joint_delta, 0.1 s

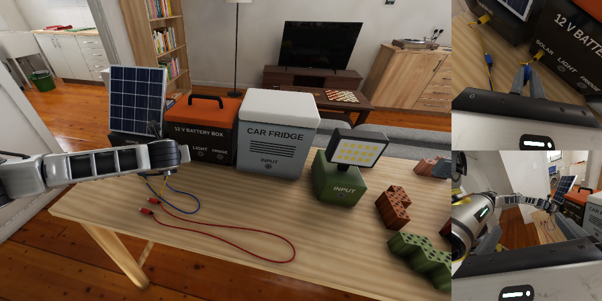R joints 9 30 33 138 -54 87 -22, 263 -170 354, 10 99 -7, 99 -10 -5, 110. L joints 58 55 -76 113 -160 86 92, 518 305 96, 64 39 -67, 52 -85 0, 13. Torso joints 406. Base. Camera 123 22 491, 76 20 -62, 25 -97 0

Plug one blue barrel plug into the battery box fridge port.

R498499500500499501498500 L499489481521486452463487 T501
